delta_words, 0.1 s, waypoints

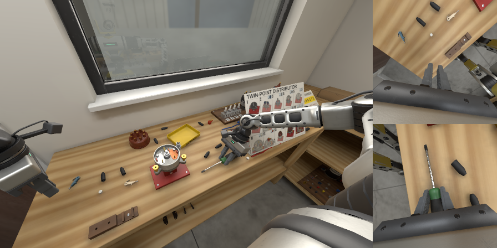R 175 488 356, -37 91 -20, -46 0 89, 26. L -340 318 146, 0 100 0, 83 0 -56, 12. Base. Head -27 38. Camera 505, 0 61 79, 100 0 0

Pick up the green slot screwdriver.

R up 1 tipaway 0 close 10 L right 0 cw 1
